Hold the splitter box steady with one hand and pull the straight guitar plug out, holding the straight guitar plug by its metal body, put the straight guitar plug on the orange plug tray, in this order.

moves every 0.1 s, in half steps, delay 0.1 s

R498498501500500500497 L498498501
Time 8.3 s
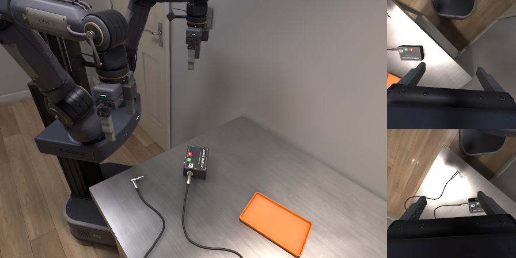C536 R461587376500600500518500598110e388524405 L508576462500600500519500598110e456527520

R504504502502506499500 L500506496500506500500
R512514504502514499491 L500518488499514498500
R520524506503522498500 L502528477497522499500
R526532507505528497494 L504536469496530498500
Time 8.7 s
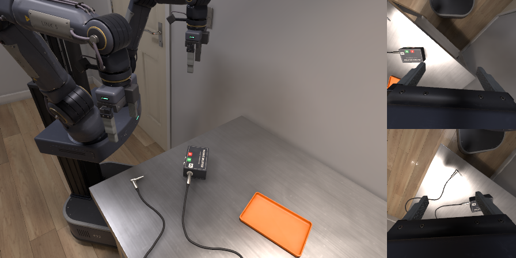C536 R465591377501600502531497595095e390524404 L508580458500600499531501595110e457528519

R530536507507532496500 L505542466496534498500
R533538508507536496494 L504546465496536498500
R535538507507536496500 L506546464498536497500
R533538508507534496494 L504544465498534497500
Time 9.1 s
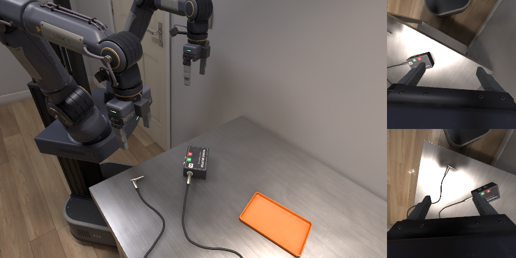C536 R471599378504600506552492585089e397524400 L510590451502600497553502585110e461530515

R533536508507534496500 L503544463496534498500
R533538508507536496494 L504544465496536498500
R535538507507536496500 L506544464496536498500
R533536508507534496494 L506544464496534498500
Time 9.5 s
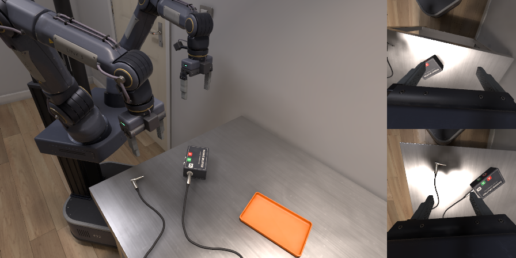C536 R480609379510599510575486565071e403526397 L511601441502600494576503565110e466534510

R533536508507534496500 L506544464496536498500
R533536508507534496494 L504544465496536498500
R535538507507536496500 L504544465496536498500
R535538507505536497494 L504544465496536498500
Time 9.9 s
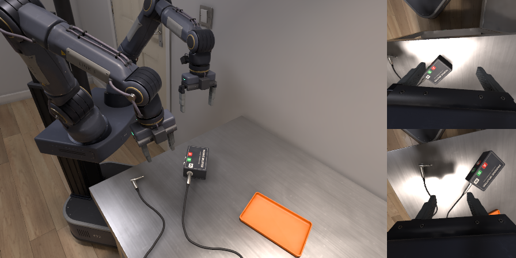C536 R487617380515598512588481544065e409527393 L512610434501600492590503544110e471539505

R533536508505534497500 L504544465496534498500
R533536508506534494494 L504544465496534498500
R535538507506536494500 L506544464495536496500
R535538504507536496494 L505544462495536496500
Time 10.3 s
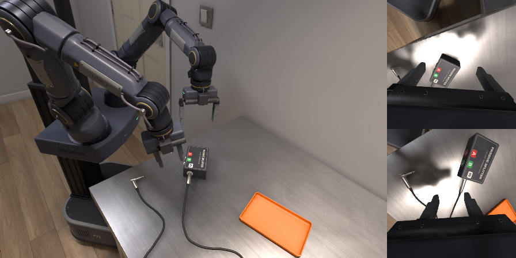C536 R495625381521597512596477518053e416529391 L514620425500599489598502518110e476546499

R534536505507534496500 L504544465496534498500
R532534506507532496497 L502542466496534498500
R528530506505528497500 L503536470496530498500
R522522505503522498500 L503528479497522499500
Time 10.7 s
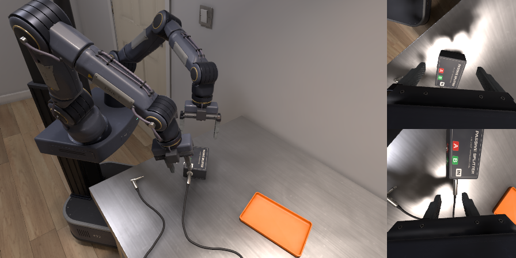C536 R502633382526596511597475494044e424532389 L515630417499599487600500493110e481554493

R512512504502514499500 L501514490499514498500
L498504497
hold
R498498501499500498500
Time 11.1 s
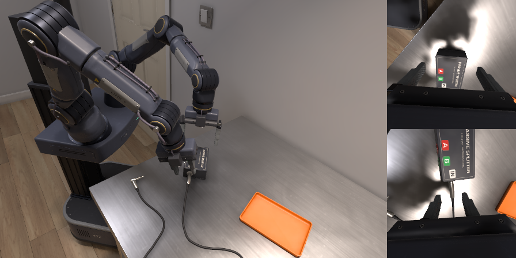C536 R504635382527596511596475487044e426533389 L515632415498599486599500487110e481556492

hold
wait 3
R498496504 L499498506
hold
R498496504 L498496504
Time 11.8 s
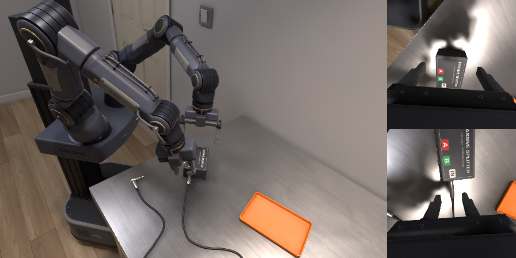C536 R504635382527596510596474487044e425533389 L515632416498599486599500487110e481555492

hold
hold
R503510505 L497516499500498500500
R507522507500498500496 L496534498500498500494
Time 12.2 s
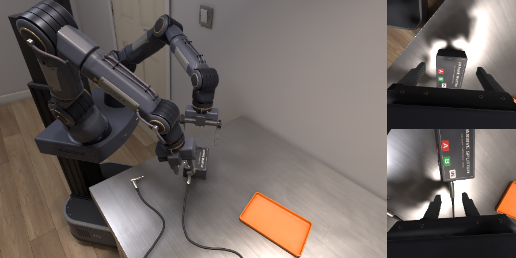C536 R504636383527596510596474487044e426533389 L515633416499599486599500488110e482556492

R507528507 L498546497
R507528507500498500492 L498546497498498501490
R507528507 L497542495
R506524506500500500496 L498532497500500500460
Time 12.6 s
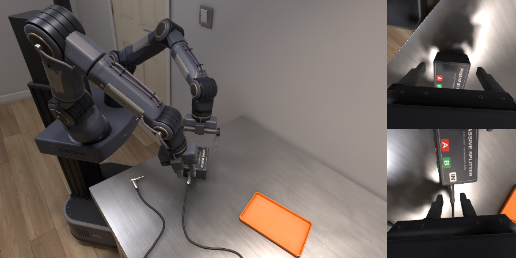C536 R506642384527596511596475489036e431535387 L515642415498599486599500489104e483560490

R505520504 L497518499500500500460
R504516502 L498504501499500498460
R501508502 L497500502499500498490
R499502503 L497500502500500500490
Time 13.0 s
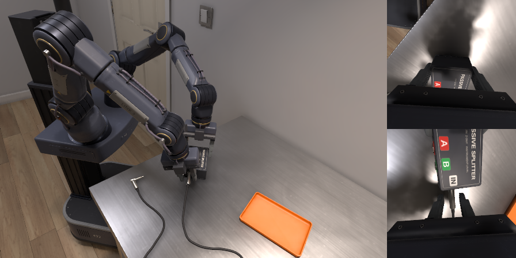C536 R507646384527596511596475489032e434537386 L515645414498599486599500489080e484560489

L497502502500500500490
R498498501499500498468
R498498501
R498498501500500500500
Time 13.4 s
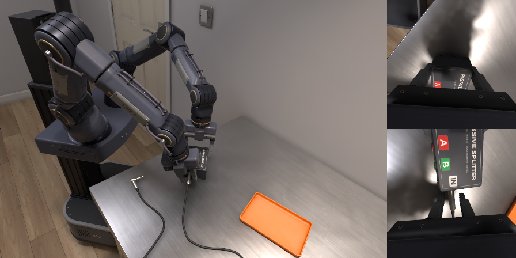C536 R507646384527596511596474489022e434537386 L515645414498599486599500489080e484561489

hold
hold
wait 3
R496498493 L498500504
R495498484 L500500507
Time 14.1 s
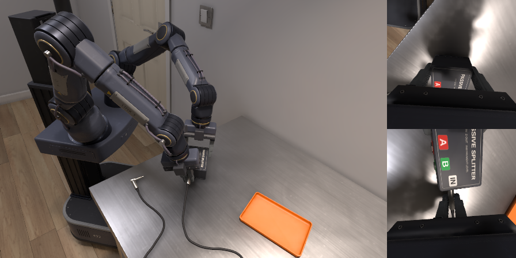C536 R507646384527596511596474488012e434537386 L515645414498599486599500489080e484561489

R496498479
R497498476 L502500511
R496498474
R495498473
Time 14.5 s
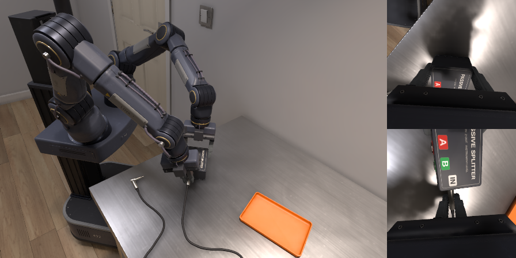C536 R507646383527595513596474489012e433538385 L514645413498599485599500489080e483561489

R496498472
R496498472
R497498476
R497498476
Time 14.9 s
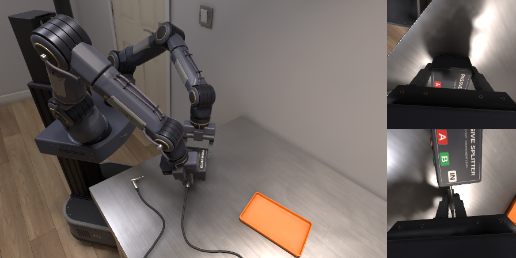C536 R507646380527595513596474489012e433538384 L514645413498599485599500489080e484560489

R496498479
R497498483
R496496479
R496496474
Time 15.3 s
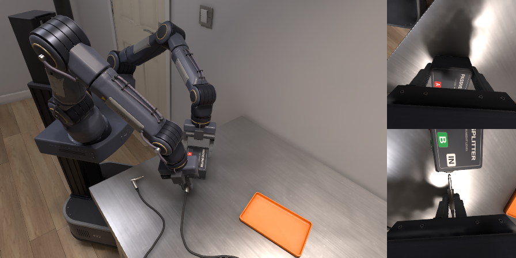C536 R506646375527596511596474489011e432539383 L515645414498599485599500488079e484560490

R496490474
R495480477 L500500507502500499530
R496468486
R497464492e483494499
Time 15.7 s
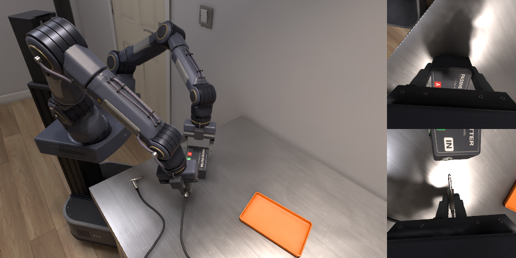C536 R505644370527596511596474489011e430538382 L515645414498599485599500488079e484560490

R498474497 L500500504
L498500501502500499500
L498498501
R499498503
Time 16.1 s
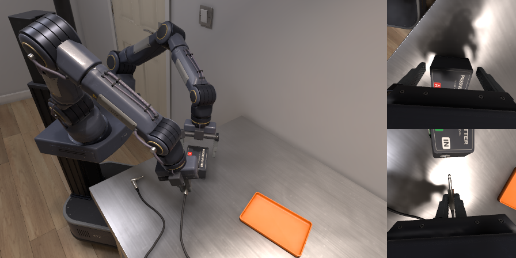C536 R505640369527596511596474489011e429538382 L515646415498599486599500488109e484560490

R499498503
hold
hold
R525498494496508500500 L503472501
R554496488493516500500 L507446507
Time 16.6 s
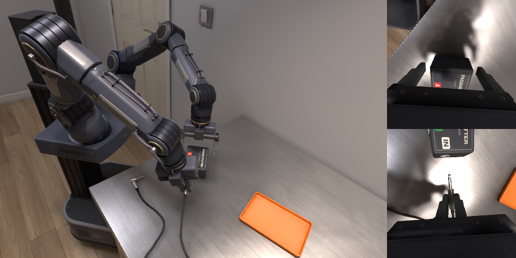C536 R507640368527596509596474486011e430538382 L515643415499599486599500488109e483560490

R578496482490522499500 L509440534
R596496476487528498500 L508448566
R604494473486530500500 L505462591
R605494472483530499500 L504472606
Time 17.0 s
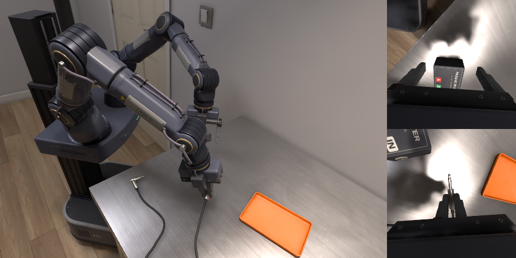C536 R527639363527596496591473470011e446544386 L517632427499599486599499488109e482550502

R604494473483530499500 L504480608
R602494474485530498500 L502482602
R596500476487526498500 L501484582
R587508477489522497500 L502488560
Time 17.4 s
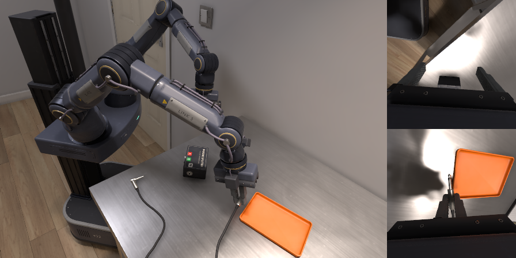C536 R552639356524595479582468453011e465558394 L518628450499599486599499488109e479542519

R567520482492514498500 L501494532
R543524490494506499500
R517516494
R503504498
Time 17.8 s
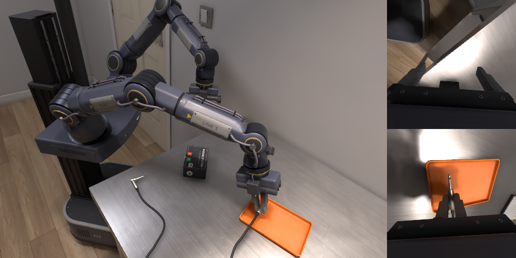C536 R561644354524594475580466450011e474572396 L518628452499599486599500488109e478541522

R498498501500500500500
hold
hold
hold
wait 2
